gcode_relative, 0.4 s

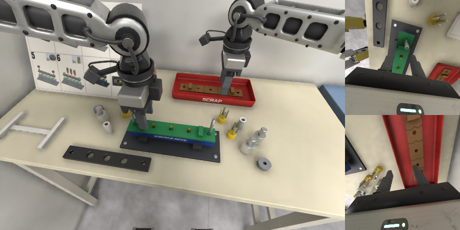R 532 -161 926, 0 0 -100, 99 -15 0, 54. L 376 72 944, 0 0 -100, 99 -14 0, 43. Base. Head 1 49. Camera 118 1 1250, 65 1 -76, 1 -100 0

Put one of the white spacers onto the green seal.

T1 G91 G1 X-84.5 Y-31.7 Z5.7 A0.0 B-0.3 C0.0 S54.5
T2 G91 G1 X12.6 Y90.4 Z-15.4
